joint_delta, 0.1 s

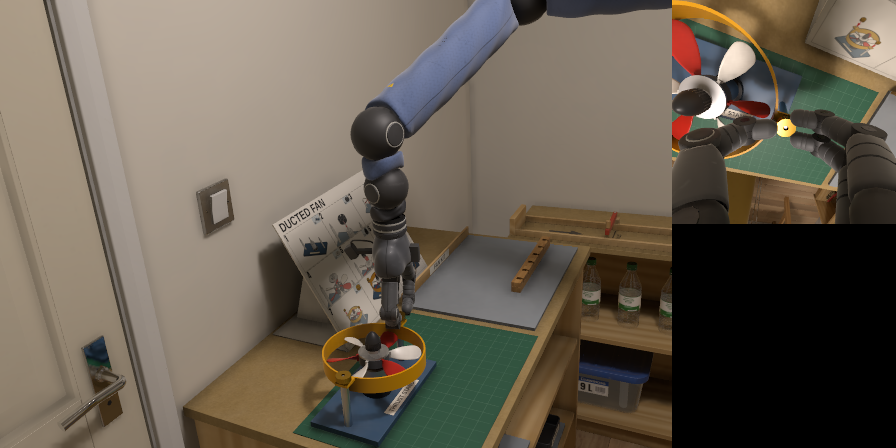R joints 90 31 -117 97 -66 -6 -123, 748 -177 107, 1 -6 -100, 17 -98 6, 14, tips 0 -19 158, 15 16 160, -15 19 161. Torso joints 939. Base. Camera 359 820 705, 42 -84 -35, -91 -41 -10

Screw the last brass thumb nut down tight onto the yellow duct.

R486504530490472508745486t500505498i500495498m500493497 T494 B500500500
